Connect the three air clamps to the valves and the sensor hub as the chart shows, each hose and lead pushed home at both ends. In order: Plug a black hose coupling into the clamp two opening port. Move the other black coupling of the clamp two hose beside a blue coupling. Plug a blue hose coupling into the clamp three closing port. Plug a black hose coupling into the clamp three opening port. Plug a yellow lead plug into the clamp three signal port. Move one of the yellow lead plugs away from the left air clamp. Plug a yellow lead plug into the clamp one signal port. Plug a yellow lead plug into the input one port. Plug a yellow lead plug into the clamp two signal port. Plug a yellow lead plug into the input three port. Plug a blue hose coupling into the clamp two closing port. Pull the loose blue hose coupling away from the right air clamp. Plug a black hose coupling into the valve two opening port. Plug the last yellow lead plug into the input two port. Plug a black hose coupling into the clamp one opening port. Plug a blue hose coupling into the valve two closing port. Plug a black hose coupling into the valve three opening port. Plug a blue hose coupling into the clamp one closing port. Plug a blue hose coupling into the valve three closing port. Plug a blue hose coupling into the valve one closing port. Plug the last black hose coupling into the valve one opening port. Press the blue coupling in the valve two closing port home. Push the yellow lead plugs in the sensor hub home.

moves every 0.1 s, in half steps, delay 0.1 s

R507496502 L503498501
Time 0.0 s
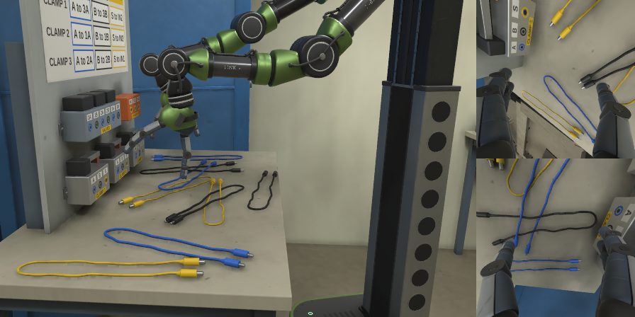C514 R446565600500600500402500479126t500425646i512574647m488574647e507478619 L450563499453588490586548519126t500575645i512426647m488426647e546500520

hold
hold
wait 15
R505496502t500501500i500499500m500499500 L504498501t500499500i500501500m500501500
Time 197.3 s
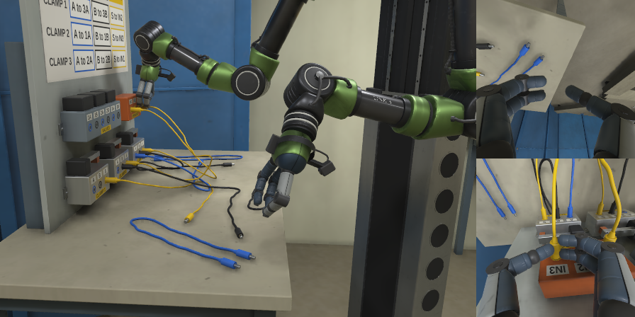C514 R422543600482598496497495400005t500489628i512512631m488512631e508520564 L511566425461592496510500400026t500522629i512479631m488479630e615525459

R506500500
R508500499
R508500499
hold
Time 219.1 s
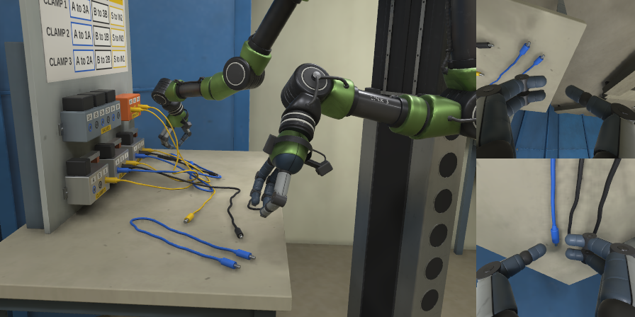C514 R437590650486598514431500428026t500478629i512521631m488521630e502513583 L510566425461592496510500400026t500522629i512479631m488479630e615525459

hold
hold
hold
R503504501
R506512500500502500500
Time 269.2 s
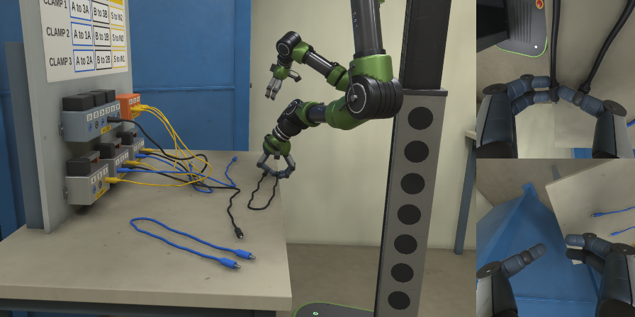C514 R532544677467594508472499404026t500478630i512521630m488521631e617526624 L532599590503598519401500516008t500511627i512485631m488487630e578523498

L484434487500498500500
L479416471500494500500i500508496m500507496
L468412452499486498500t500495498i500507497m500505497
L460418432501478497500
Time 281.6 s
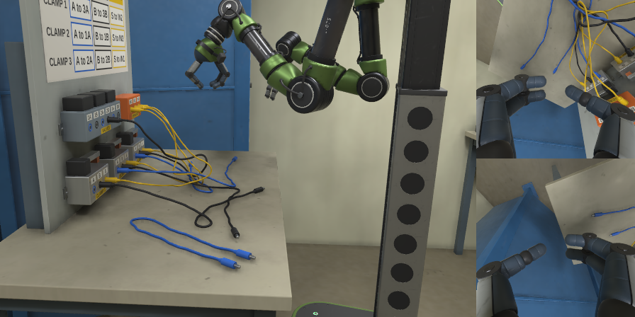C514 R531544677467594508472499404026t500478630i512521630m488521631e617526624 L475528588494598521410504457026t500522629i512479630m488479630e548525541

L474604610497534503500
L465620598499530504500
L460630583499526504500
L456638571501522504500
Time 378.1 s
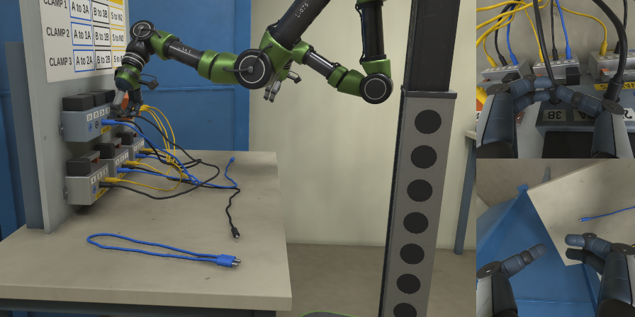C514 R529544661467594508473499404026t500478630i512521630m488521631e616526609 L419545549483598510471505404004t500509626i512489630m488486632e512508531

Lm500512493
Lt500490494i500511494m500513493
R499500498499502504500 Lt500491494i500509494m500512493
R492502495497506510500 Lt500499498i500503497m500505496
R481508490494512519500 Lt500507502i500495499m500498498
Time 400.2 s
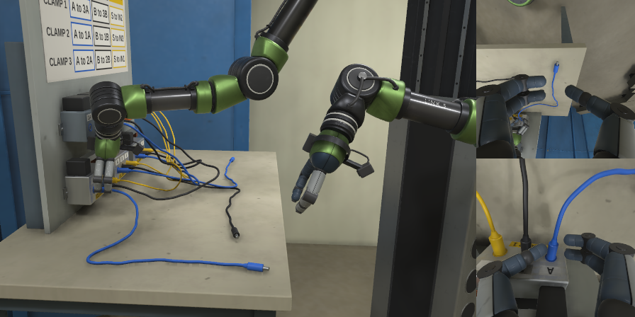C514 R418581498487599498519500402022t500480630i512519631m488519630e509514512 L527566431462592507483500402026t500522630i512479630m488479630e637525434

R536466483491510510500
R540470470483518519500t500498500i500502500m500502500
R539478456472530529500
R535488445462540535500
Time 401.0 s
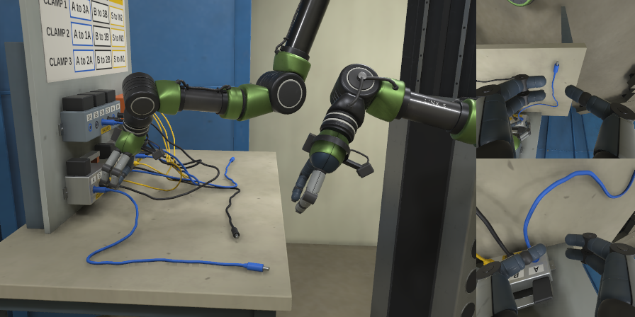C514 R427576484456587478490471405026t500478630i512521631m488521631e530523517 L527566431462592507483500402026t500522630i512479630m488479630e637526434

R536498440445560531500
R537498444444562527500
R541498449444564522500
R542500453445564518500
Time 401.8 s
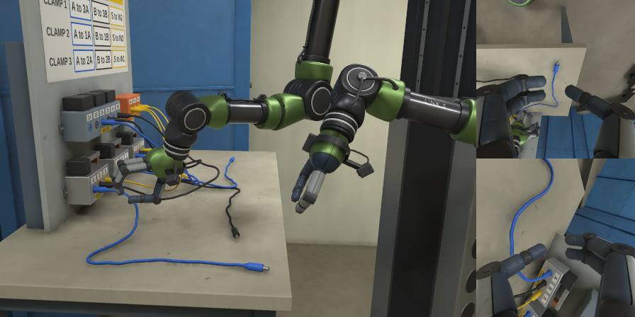C514 R439575467420557482453420462026t500478630i512521631m488521631e546527521 L527566431462592507483500402026t500522630i512479630m488479630e637526434

R557508464445568496500
R560510467446568492500
R562512467448568487500
R565512468449568482500
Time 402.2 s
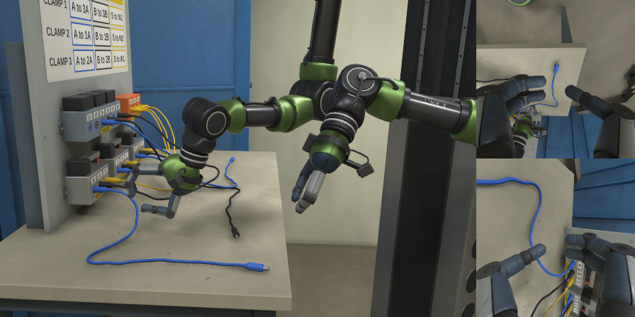C514 R448576461416555497445417508026t500478630i512521631m488521631e549527522 L527566431462592507483500402026t500522630i512479630m488479630e637526434

R567514469449568478500
R569516468451568475500
R574518469454568472500
R578518467455566470500
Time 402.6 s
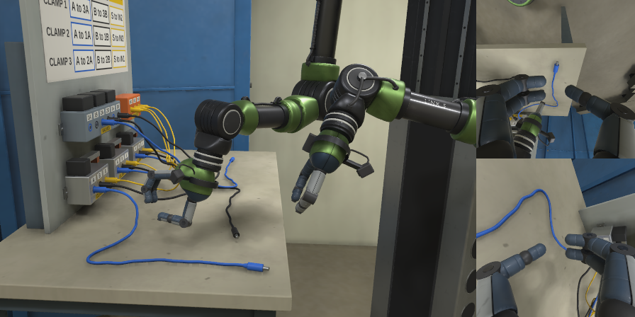C514 R459579456425565511448432551026t500478630i512521631m488521631e550527522 L527566431462592507483500402026t500522630i512479630m488479630e637526434

R579518465455566465500
R581518464458566462500
R583516464459566457500
R586514462462564454500
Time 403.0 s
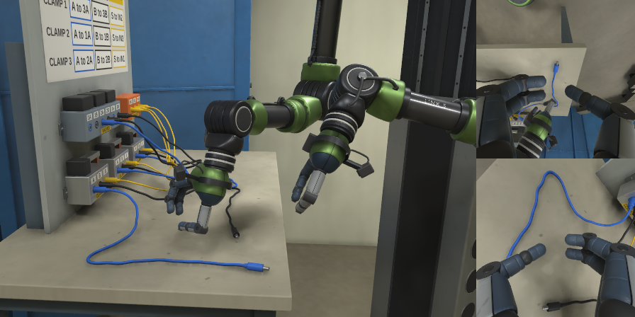C514 R472583450445582518463457582026t500478630i512521631m488521631e550527522 L527566431462592507483500402026t500522630i512479630m488479630e637526434

R587512460463562452500
R589510459464562449500
R589506457467560446500
R589506459469558443500
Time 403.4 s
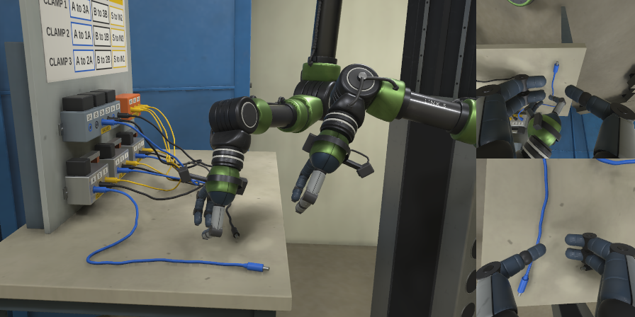C514 R487585444476596514487482598026t500478630i512521631m488521631e550527522 L527566431462592507483500402026t500522630i512479630m488479630e637526434

R587506460472554446500
R582510462475550449500
R571514468480540458500
R559518474486528467500
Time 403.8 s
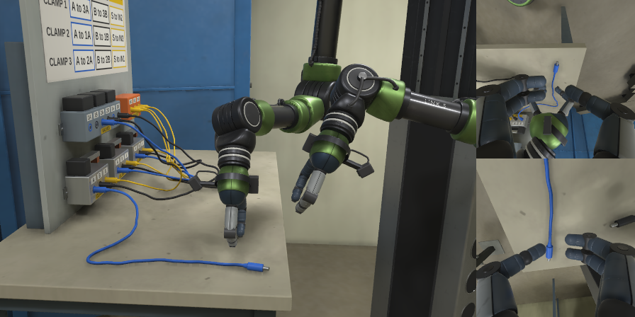C514 R501587436508600501515498599026t500478630i512521631m488521631e551528523 L527566431462592507483500402026t500522630i512479630m488479630e637526434

R541520485492516479500
R527520492496508489500
R514514497
hold
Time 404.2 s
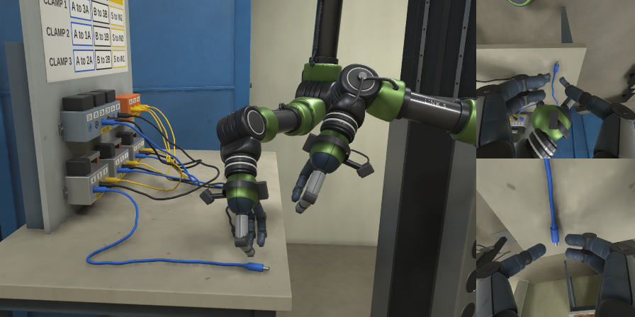C514 R508590433519598495524500597026t500478630i512521631m488521631e552528523 L527566431462592507483500402026t500522630i512479630m488479630e637526434

hold
hold
R498506501
R496514501501502502500
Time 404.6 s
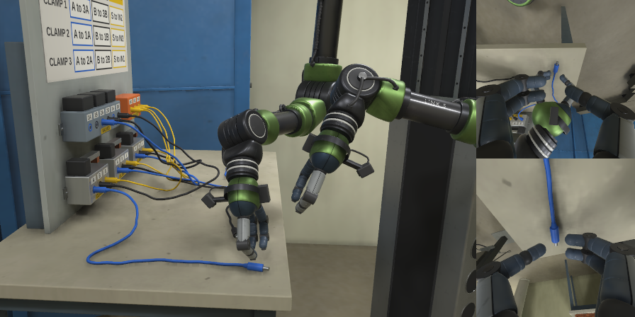C514 R508591433520598495524500597026t500478630i512521631m488521631e552528523 L527566431462592507483500402026t500522630i512479630m488479630e637526434

R496524501
R496532501
R496534501500502500500
R496530501
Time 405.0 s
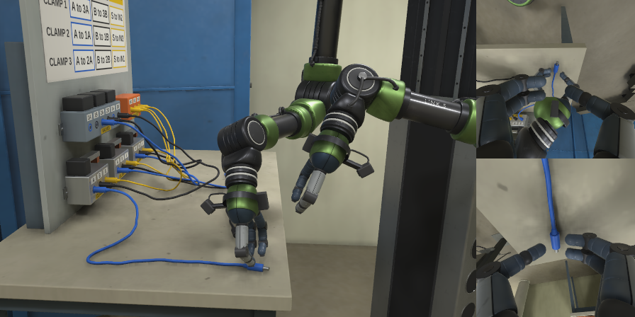C514 R508596433519598495525500597026t500478630i512521631m488521631e551528522 L527566431462592507483500402026t500522630i512479630m488479630e637526434

R498522501
R499514503t500504500i500495500m500495500
R499508503t500505500
R501506502t500505500i500495500m500494500
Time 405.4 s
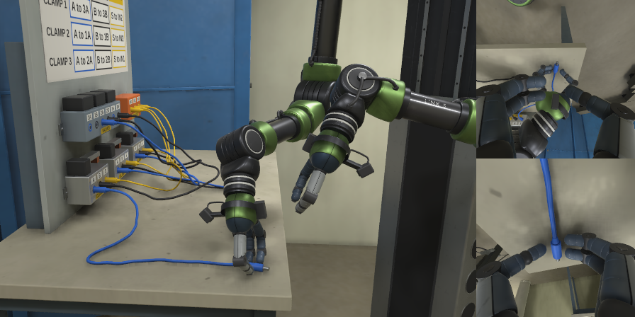C514 R507599433519598495526500597020t500481630i512518631m488518631e551528522 L527566431462592507483500402026t500522630i512479630m488479630e637526434

R501506502t500505500i500495500m500494500
R503506501t500505500i500495500m500494500
R503506501t500505500i500495500m500494499
Rt500499500i500496500m500499499
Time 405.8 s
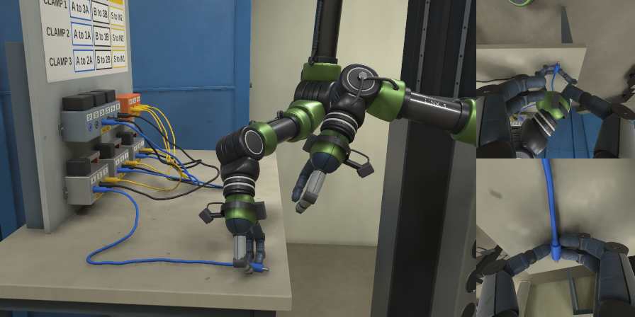C514 R507599433519598495526500597010t500486629i512513630m488513631e550527522 L528566431462592507483500402026t500522630i512479630m488479630e637526434

R503506503500500500500t500501500i500501500m500499499
Rt500505498i500497499m500495498
Rt500510495i500494498m500491496
Rt500512492i500492496m500489494
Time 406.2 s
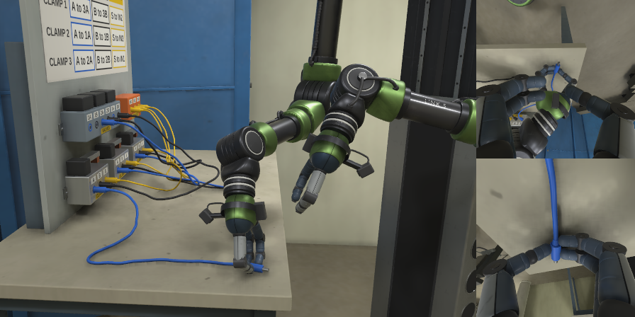C514 R507599433519598495526500597008t500487629i512512629m488512631e551527522 L527566431462592507483500402026t500522630i512479630m488479630e637526434

R501502504t500511493
R501496504
R501482508502496506500m500490495
R497462516503490514500
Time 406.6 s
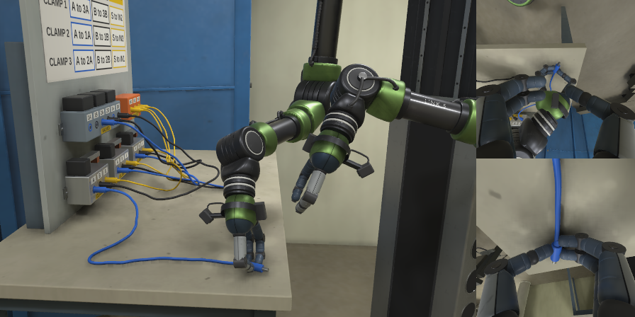C514 R507599434518598495526500597006t500489627i512511629m488512631e551528522 L527566430462592507483500402026t500522630i512479630m488479630e637526434

R495436527507480525500t500506497i500495498m500493496
R492414541510470535500
R488402553516460543500m500492496
R482398562520450550500t500508496i500494497m500491495
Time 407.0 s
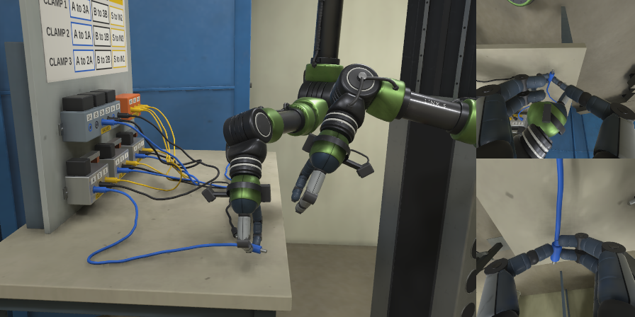C514 R505587439502600501512498599006t500488627i512511630m488512631e555528527 L527566431462592507483500402026t500522630i512479630m488479630e637526434

R479408565525444551500t500509495i500493496m500490495
R478422568530438549500i500492496
R478436568535436545500t500509495
R476446568539434543500
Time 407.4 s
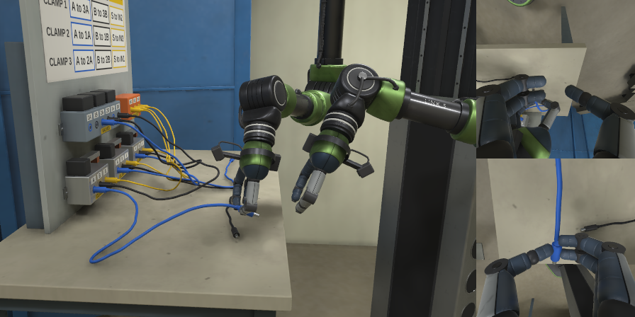C514 R501573450472595512481483597006t500489627i512511630m488512631e558528533 L527566431462592507483500402026t500522630i512479630m488479630e637526434

R476452568540434541500
R477454570540434541500
R477456570540434541500
R477456570540434541500
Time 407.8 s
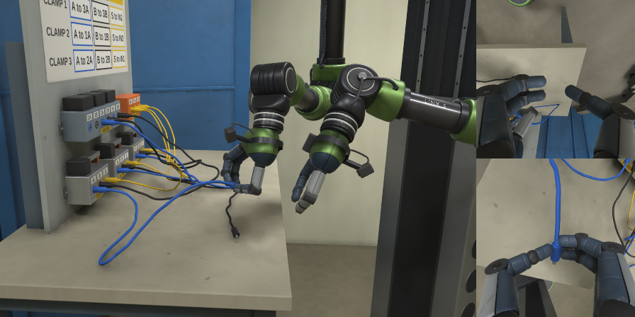C514 R496565462445582516455456578006t500489627i512511630m488512631e562527539 L527566431462592507483500402026t500522630i512479630m488479630e637526434

R477456570540434541500
R475456573540434541500t500508496
R475456573540434541500t500508496m500489494
R474456573540434541500t500507497m500490495
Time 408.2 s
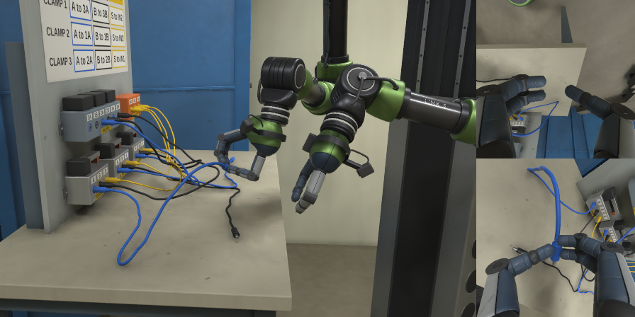C514 R491558473424565507445430545004t500490626i512510630m488512631e568525549 L527566431462592507483500402026t500522630i512479630m488479630e637526434

R472456574542434538500t500506497i500495497m500491495
R470456575542434534500
R464458577543434525500t500505498
R458458577545432513500m500491496
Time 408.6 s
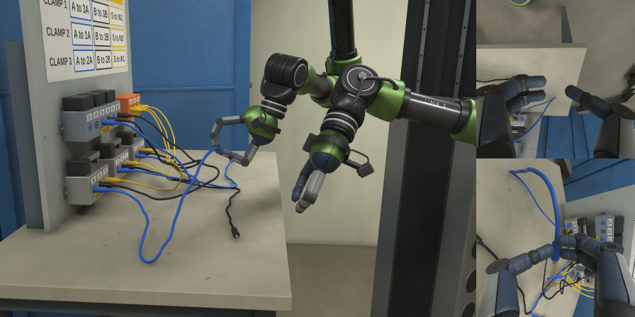C514 R485550485414549489450414507004t500490627i512510630m488512631e579520558 L527566431462592507483500402026t500522630i512479630m488479630e637526434

R450460580549434501500
R444460580552434492500t500506497m500491495
R440462581555436486500t500507497i500494497m500490495
R438462582556436484500t500508496i500494496m500490494
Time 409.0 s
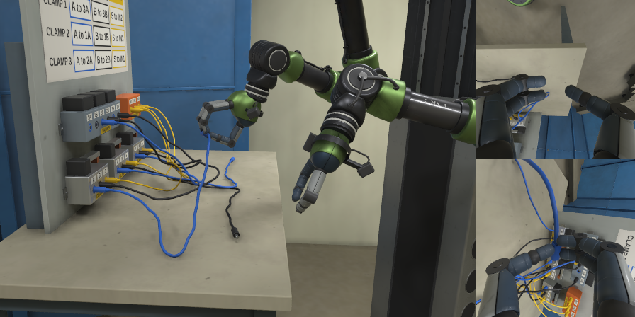C514 R477544497422556472454419464004t500490627i512510630m488512632e586521545 L528566431462592507483500402026t500522630i512479630m488479630e637526434

R437462585557436481500i500493496m500489494
R437462585556436479500t500509495
R437462585558436479500
R436460583557438481500i500493496m500488493
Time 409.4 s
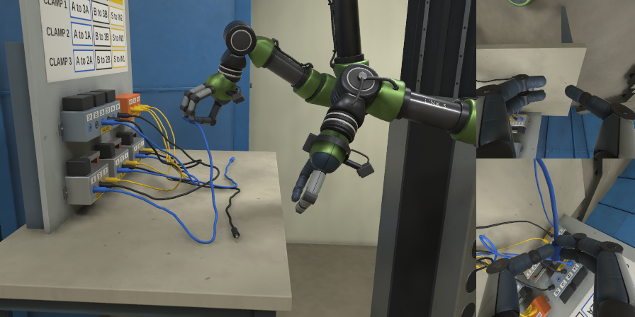C514 R467538511440573467467440427004t500490627i512510631m488512632e570527532 L527566431462592507483500402026t500522630i512479630m488479630e637526434

R434462582557438481500
R429468581554440480500
R420482578552444479500
R407496578547450477500
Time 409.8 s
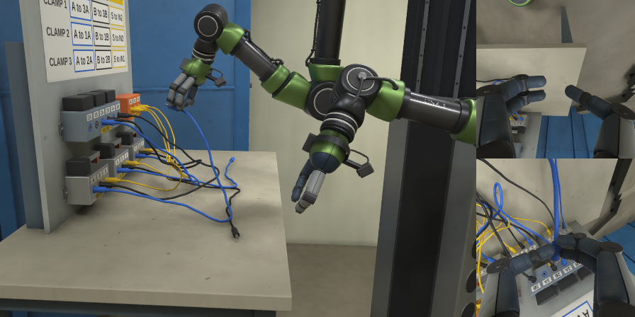C514 R456534524459588474492468406003t500490627i512509630m488512632e549528528 L527566431462592507483500402026t500522630i512479630m488479630e637526434

R393514573540460475500
R384530568532470476500
R386540556522478479500
R398544541515484484500
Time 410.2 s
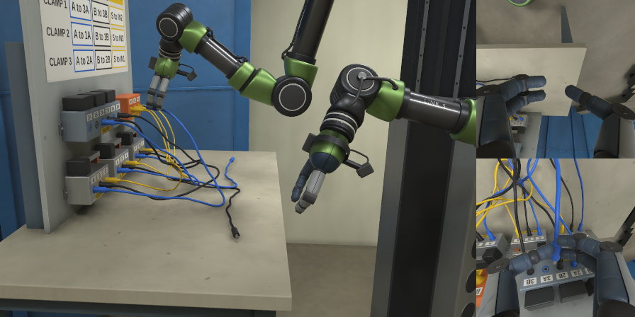C514 R439538536477596485508487401003t500490627i512509630m488512632e529524528 L527566431462592507483500402026t500522630i512479630m488479630e637526434

R419538528509490490500
R441530513
R461520504
R478512499
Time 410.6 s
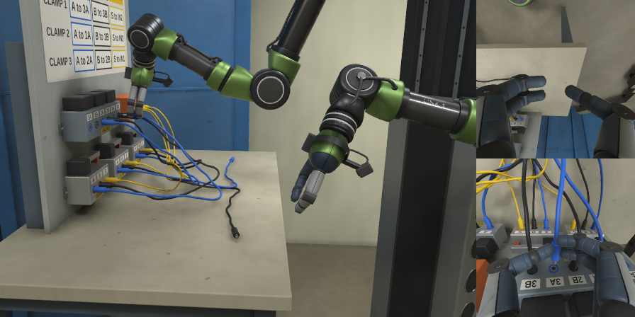C514 R427544540482598488512490401003t500490627i512509630m488512632e519520529 L527566431462592507483500402026t500522630i512479630m488479630e637525434

Rt500506497i500495497m500490495
R497502499
hold
hold
